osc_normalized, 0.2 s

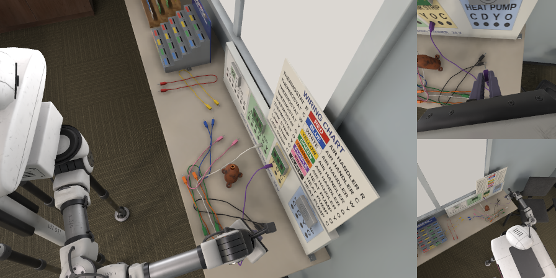R 780 -269 938, 44 26 -86, 50 -87 -1, 11. Base. Camera 609 -462 1850, 6 52 -85, 99 -12 0

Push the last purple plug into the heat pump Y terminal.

[0.221, 0.040, -0.075, 0.059, -0.133, -0.168, 1.00, 0.000, 0.000, 0.000]
